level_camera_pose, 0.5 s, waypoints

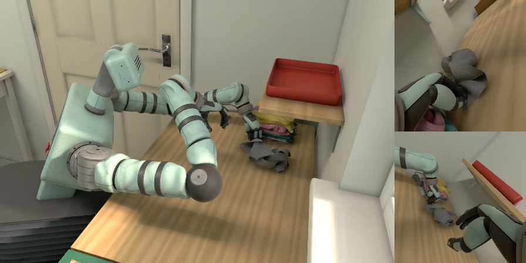R 74 532 912, 23 97 8, 92 -24 31, 30, tips 12 18 104, 18 61 105, 3 61 105. L 236 711 1106, 5 100 -7, -64 8 76, 0, tips 12 -38 103, 18 -45 105, 3 -45 105. Base. Camera 723, 1 52 86, 100 -2 0
R518633478523597508592476531030t500500500i500500500m500500500 L559678526505600493436508576000t500500500i500500500m500500500 B500500500

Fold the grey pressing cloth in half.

Rm500499500 Lt502492499i499508498m500506499
